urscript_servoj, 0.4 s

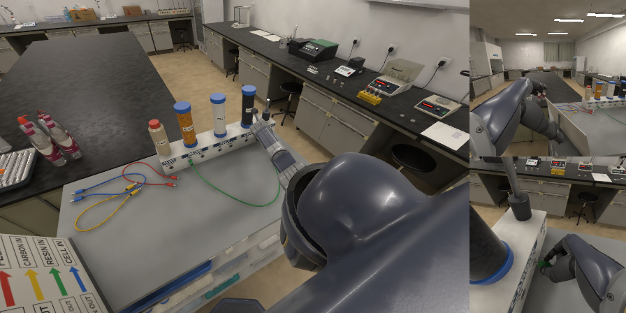R joints 55 53 -46 37 4 -52 105, 558 -665 47, 54 -5 -84, -31 -94 -14, 2, tips 15 35 125, 16 59 126, 6 45 63, -10 43 56, -22 42 50. L joints 100 55 -17 91 120 -108 1, 261 441 452, 36 -71 -61, -86 0 -50, 96, tips 15 12 123, 21 -106 124, 4 -106 125, -13 -107 122, -28 -104 102. Torso joints 750. Base. Head -42 46. Camera 91 -54 693, 51 -47 -72, -68 -74 0
servoj([0.9583, 0.9251, -0.8059, 0.6381, 0.0696, -0.8990, 1.8403]) # right
rq_move(249) # right
set_thumb([0.015, 0.035, 0.125]) # right
set_index([0.016, 0.059, 0.126]) # right
set_middle([0.006, 0.045, 0.063]) # right
set_ring([-0.010, 0.043, 0.056]) # right
set_little([-0.022, 0.042, 0.050]) # right
servoj([1.7528, 0.9625, -0.2993, 1.5868, 2.0936, -1.8917, 0.0095]) # left
rq_move(0) # left
set_thumb([0.015, 0.012, 0.123]) # left
set_index([0.021, -0.106, 0.124]) # left
set_middle([0.004, -0.106, 0.125]) # left
set_ring([-0.013, -0.107, 0.122]) # left
set_little([-0.028, -0.104, 0.102]) # left
set_torso([0.750])
set_base([0.000, 0.000, 0.0000])
set_head([-0.7410, 0.8025])

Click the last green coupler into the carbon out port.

servoj([0.9265, 0.9481, -0.7969, 0.5872, 0.0743, -0.8758, 1.8539]) # right
rq_move(255) # right
set_thumb([0.021, 0.071, 0.108]) # right
set_index([0.023, 0.025, 0.108]) # right
servoj([1.7510, 0.9626, -0.3005, 1.5871, 2.0915, -1.8899, 0.0093]) # left
set_base([0.000, 0.000, 0.0001])
set_head([-0.7390, 0.8025])
